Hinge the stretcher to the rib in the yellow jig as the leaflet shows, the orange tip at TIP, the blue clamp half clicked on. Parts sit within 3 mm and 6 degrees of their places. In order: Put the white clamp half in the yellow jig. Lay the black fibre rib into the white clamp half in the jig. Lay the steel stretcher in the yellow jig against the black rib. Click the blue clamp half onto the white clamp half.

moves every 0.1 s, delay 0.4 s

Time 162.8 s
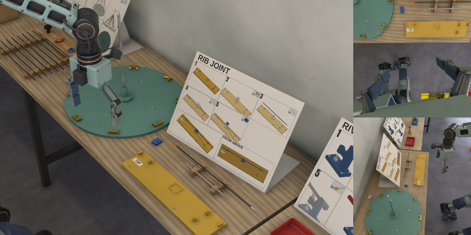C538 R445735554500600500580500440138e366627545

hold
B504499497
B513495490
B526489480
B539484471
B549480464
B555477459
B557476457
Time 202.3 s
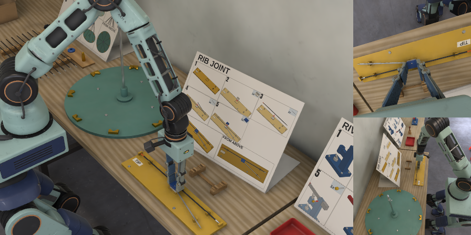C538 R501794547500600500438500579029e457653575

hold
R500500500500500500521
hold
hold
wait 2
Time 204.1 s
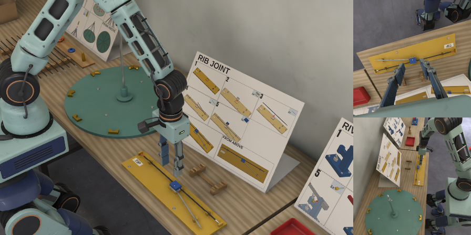C538 R497773544501600500438500579050e444641576

hold
hold
hold
hold
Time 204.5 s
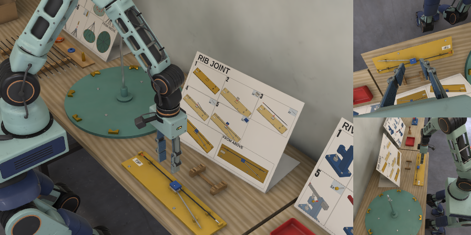C538 R495769543500600500438500579050e440639576

hold
hold
hold
hold
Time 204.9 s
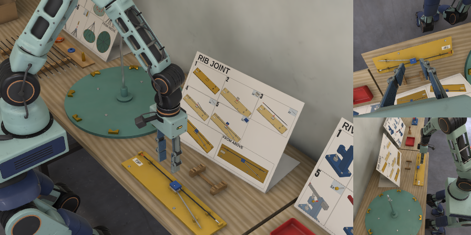C538 R495769543500600500438500579050e440639576

hold
hold
hold
hold
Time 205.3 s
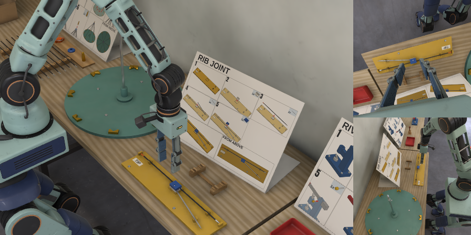C538 R496769543500600500438500579050e440639576

done
